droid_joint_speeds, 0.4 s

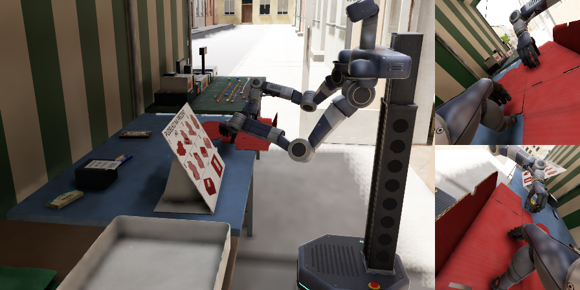R joints 51 58 -51 61 81 -98 -82, 520 -312 815, 2 2 -100, 14 99 3, 96, tips 15 -12 122, 21 105 125, 4 107 125, -13 107 122, -28 105 102. L joints 7 44 -33 62 73 -57 -57, 600 -60 826, 18 -44 -88, -33 82 -47, 31, tips 15 -24 124, 21 -70 125, 4 -70 125, -12 -71 122, -28 -72 109. Torso joints 491. Base. Camera 319 1761 1398, 18 -93 -31, -98 -18 -1

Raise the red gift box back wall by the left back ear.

[0.00, 0.00, 0.00, 0.00, 0.00, 0.00, 0.00, 0.08, 0.000, 0.000, 0.000, 0.000, 0.000, 0.000, -0.001, -0.001, 0.002, 0.000, 0.000, 0.000, 0.000, 0.000, 0.000, -0.09, 0.07, -0.08, -0.05, 0.01, 0.11, 0.09, 0.77, 0.000, 0.000, 0.000, 0.000, 0.000, 0.000, 0.000, 0.000, 0.000, 0.000, 0.000, 0.000, 0.000, 0.000, 0.000, -0.001, 0.000, 0.000, 0.000]
